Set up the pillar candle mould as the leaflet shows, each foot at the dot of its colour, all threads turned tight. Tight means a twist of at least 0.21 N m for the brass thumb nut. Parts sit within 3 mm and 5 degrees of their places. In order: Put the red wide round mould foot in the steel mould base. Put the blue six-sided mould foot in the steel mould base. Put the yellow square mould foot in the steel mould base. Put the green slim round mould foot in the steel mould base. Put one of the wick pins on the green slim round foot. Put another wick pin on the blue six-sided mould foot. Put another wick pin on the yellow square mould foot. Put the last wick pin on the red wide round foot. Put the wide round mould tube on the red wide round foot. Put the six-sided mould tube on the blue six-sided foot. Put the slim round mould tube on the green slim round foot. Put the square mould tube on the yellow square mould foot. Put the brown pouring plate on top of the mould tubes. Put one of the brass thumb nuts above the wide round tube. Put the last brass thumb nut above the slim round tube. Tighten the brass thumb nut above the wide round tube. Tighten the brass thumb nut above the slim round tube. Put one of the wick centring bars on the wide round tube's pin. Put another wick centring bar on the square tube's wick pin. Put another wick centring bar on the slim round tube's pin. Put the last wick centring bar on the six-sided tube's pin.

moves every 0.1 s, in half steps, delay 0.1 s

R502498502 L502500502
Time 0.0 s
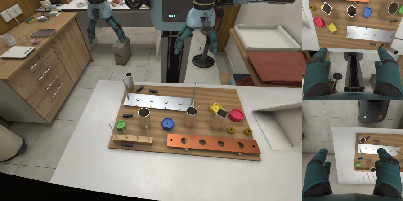C550 R453577401500600500600500492112t519434631i519566631m481566631r481434631e422526471 L538577373500600500400500508112t519566631i519434631m481434631r481566631e609540398

E503509
E510528
E517546
E518550
hold
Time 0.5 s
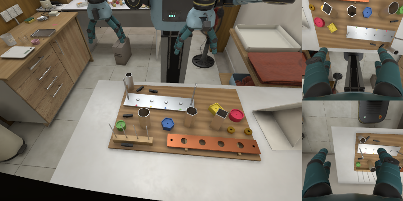C550 R453577401500600500600500492112t519434631i519566631m481566631r481434631e422526471 L538577373500600500400500508112t519566631i519434631m481434631r481566631e609540397

hold
hold
hold
hold
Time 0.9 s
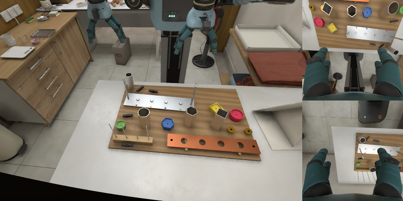C550 R453577401500600500600500492112t519434631i519566631m481566631r481434631e422526471 L538577373500600500400500508112t519566631i519434631m481434631r481566631e609540397

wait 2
R502500504
hold
Re498492498 Le502494498
R502500502e496484496 Le504490498
Re496478494 Le506484496
Re494476494 Le506482496
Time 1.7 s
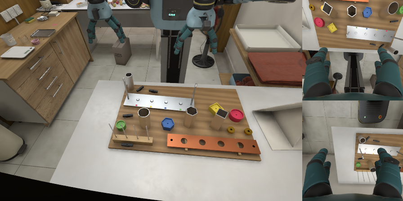C550 R453578401500600500600500492112t519434631i519566631m481566631r481434631e421525471 L538577373500600500400500508112t519566631i519434631m481434631r481566631e609540397

Re494472494 L502502502e506478496
Re494468494 Le508474495
Re493466492 Le506474496
Re493464492 Le506474496
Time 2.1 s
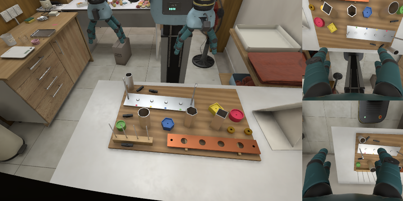C550 R453578401500600500600500492112t519434631i519566631m481566631r481434631e420521470 L538578373500600500400500508112t519566631i519434631m481434631r481566631e610536397

Re493464492 L502498502e506474496
Re493462492 Le506474496
Re493462490 Le504472496
Re495464490 Le504474498
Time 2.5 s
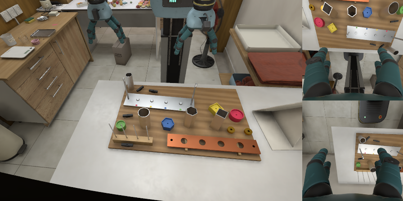C550 R453578401500600500600500492112t519434631i519566631m481566631r481434631e419514469 L538578373500600500400500508112t519566631i519434631m481434631r481566631e611531396

R502496504e497468492 Le504476498
Re498476494 L504498504e502482498
Le500490498
L502496502
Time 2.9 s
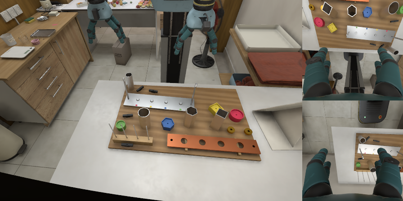C550 R453578401500600500600500492112t519434631i519566631m481566631r481434631e418509468 L538578373500600500400500508112t519566631i519434631m481434631r481566631e611527396

hold
hold
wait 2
R506500504500500498500
R516504505499498490500e500498502
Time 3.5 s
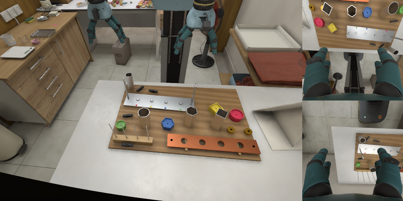C550 R453578401500600500600500492112t519434631i519566631m481566631r481434631e418508467 L538577373500600500400500508112t519566631i519434631m481434631r481566631e611526395

R531510506498496478500e498498506
R547512507495494464500e499500512
R562512503492494448500e495506518
R576508496485496437500e494512525
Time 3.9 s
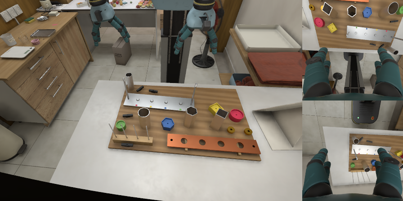C550 R459580401514599499599486495112t519434631i519566631m481566631r481434631e418508469 L538577373500600500400500508112t519566631i519434631m481434631r481566631e611526395

R583498484476502428500e494516527
R580486468466512422500e492520533
R564474447456526421500e493524537
R535466427450544428500e493528539
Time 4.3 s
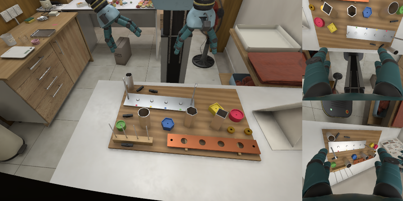C550 R474579398554583485584446498112t519434631i519566631m481566631r481434631e417510473 L538577373500600500400500508112t519566631i519434631m481434631r481566631e612526395

R493470410447564438500e493532539
R447486406450582454500e493536539
R399518415464596471500e493540537
R361560444483606489500
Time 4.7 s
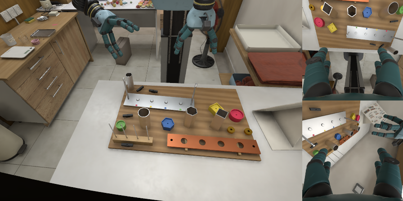C550 R472574381564550442558419493112t519434631i519566631m481566631r481434631e416515480 L538577373500600500400500508112t519566631i519434631m481434631r481566631e612526395

R343610488509608507500e495546535
R347652540536602521500e496550526
R373664574559584532500e493548515
R417632572569556537500e491556491
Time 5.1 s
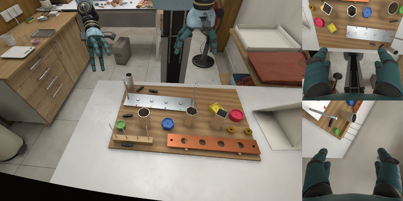C550 R445593379517555419545422457112t519434631i519566631m481566631r481434631e415522486 L538577373500600500400500508112t519566631i519434631m481434631r481566631e612526395

R470584556573524539500e488556469
R514548547577494534500e486552451
R542524553578472526500e488544441
R557508562577458516500e492532442
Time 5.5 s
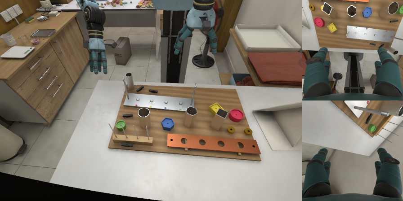C550 R438609389492585448550458425112t519434631i519566631m481566631r481434631e413531483 L538577373500600500400500508112t519566631i519434631m481434631r481566631e612526395

R563494567571450509500e496524444
R559484568564450503500e496518450
R551478560554452498500
R540476549542460497500
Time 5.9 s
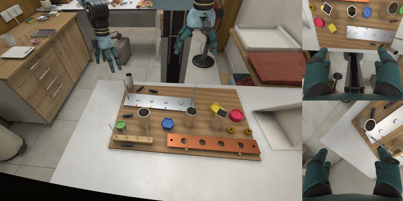C550 R448609401497599484572491432112t519434631i519566631m481566631r481434631e412536475 L538577373500600500400500508112t519566631i519434631m481434631r481566631e612526395

R529480534528472496500
R515488519516484499500
hold
hold
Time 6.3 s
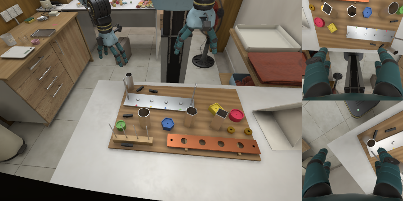C550 R452606407500600499582500443112t519434631i519566631m481566631r481434631e412537471 L538577373500600500400500508112t519566631i519434631m481434631r481566631e611526395

hold
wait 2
R504498504
R504496504
hold
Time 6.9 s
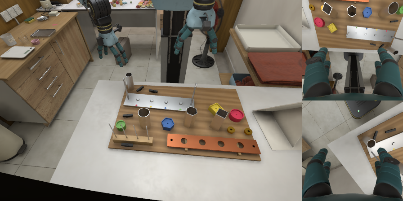C550 R452606407500600500583500444112t519434631i519566631m481566631r481434631e412537470 L538577373500600500400500508112t519566631i519434631m481434631r481566631e611526395

hold
hold
L527506510t500499501i500502501m500502501r500498501
L553514516t500493502i500510503m500510503r500490503
L590522525t500495500i500505500m500505500r500495500
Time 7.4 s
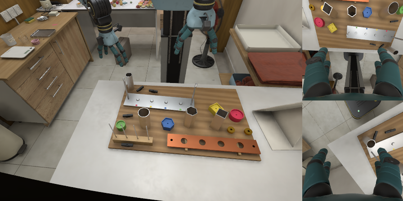C550 R452605407500600500583500444112t519434631i519566631m481566631r481434631e412537470 L539577374500600500400500508112t519566631i519434631m481434631r481566631e612526396

L613528532
L627530535t500499498i500501498m500501498r500499498
L631532536t500497499i500502499m500502499r500498499
L631532536t500496500i500504500m500504500r500496500
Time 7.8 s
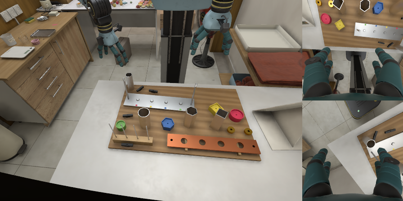C550 R452605407500600500583500444112t519434631i519566631m481566631r481434631e412537470 L556582378499600499400499508104t519561631i519440632m481440632r481560632e629529401

L631534536t500494500i500505500m500505500r500495500
L631532538t500495500r500495500
L633532538t500490500i500510500m500510500r500490500
L633532538t500491501i500513501m500513501r500487501
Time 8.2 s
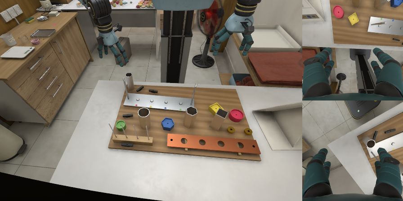C550 R452605407500600500583500444112t519434631i519566631m481566631r481434631e412537470 L578588384499600499400499508093t519554631i519445631m481445631r481555631e649533415

L633534536t500482501i500528500m500528500r500472500
L631534536t500495500i500503500m500503500r500496500
L631534536t500497499i500502499m500502499r500498499
L631532538t500500499i500497499m500497499r500503499
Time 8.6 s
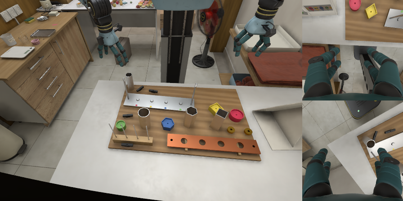C550 R453605407500600500583500444112t519434631i519566631m481566631r481434631e412537470 L601593390499600500400499508060t519540632i519464632m481464632r481536632e662536436

L631532536t500496499i500503499m500503499r500496499
L631532538t500495500i500504500m500504500e513500617
Re500502500 L629532536t500495500i500505500m500505500r500495500e504504608
R500500502 L623530535t500495500i500505500m500505500r500496500
